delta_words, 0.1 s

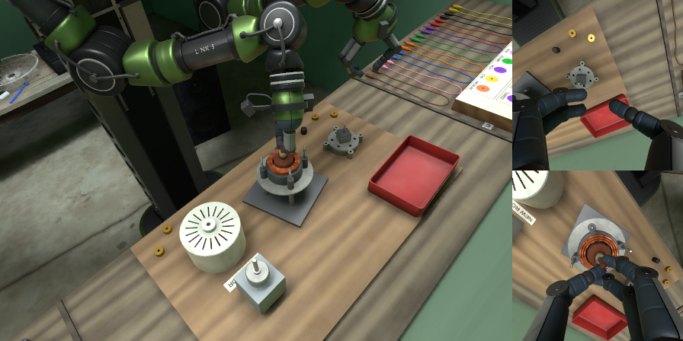R 10 479 476, -5 100 8, -7 -8 99, 0, tips 0 3 140, 12 15 147, -12 -6 140. L 212 444 666, 0 100 0, 98 0 20, 28, tips 0 23 130, 12 -22 131, -12 -22 131. Base. Camera 658, -9 75 65, 99 11 0

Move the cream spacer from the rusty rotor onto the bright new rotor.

R right 1 up 13 tipaway 0t500528477i500462476m500484488 L right 0 tipaway 0 close 1t500500500i500501500m500501500 B500500500
